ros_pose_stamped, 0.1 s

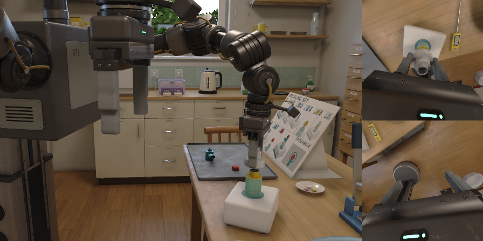R 388 -417 360, 0 0 -100, 0 -100 0, 110. L 595 -12 170, 0 0 -100, -29 -96 0, 51. Base. Camera 525 -812 442, -16 96 -21, 99 16 1
right_pose: {position: {x: 0.3883, y: -0.4173, z: 0.3602}, orientation: {x: -1.000, y: 0.000, z: 0.000, w: 0.000}}
right_gripper: {position: 0.1100}
left_pose: {position: {x: 0.5951, y: -0.0115, z: 0.1695}, orientation: {x: -0.989, y: 0.148, z: 0.000, w: 0.001}}
left_gripper: {position: 0.0507}
base: {forward: 0.0000, left: 0.0000, turn_left: 0.000}

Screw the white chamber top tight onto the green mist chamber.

right_pose: {position: {x: 0.3883, y: -0.4168, z: 0.3603}, orientation: {x: -1.000, y: 0.000, z: 0.000, w: 0.000}}
left_pose: {position: {x: 0.5953, y: -0.0117, z: 0.1627}, orientation: {x: -0.989, y: 0.148, z: -0.001, w: 0.001}}
left_gripper: {position: 0.0408}
base: {forward: 0.0000, left: 0.0000, turn_left: -0.001}
